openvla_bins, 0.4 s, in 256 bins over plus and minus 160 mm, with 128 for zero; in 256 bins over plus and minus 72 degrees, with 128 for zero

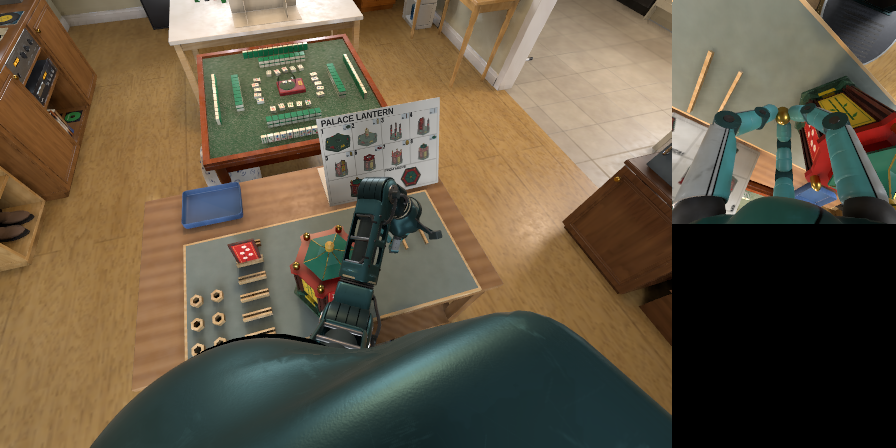R 149 45 814, 1 55 84, -92 33 -21, 12, tips 0 -17 152, 13 7 152, -10 6 151. Base. Head -37 57. Camera 893, 0 -54 -84

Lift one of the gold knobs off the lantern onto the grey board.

158 160 184 126 122 120 0 128 130 127 125 126 126 130 127 126 128 128 128 128 128
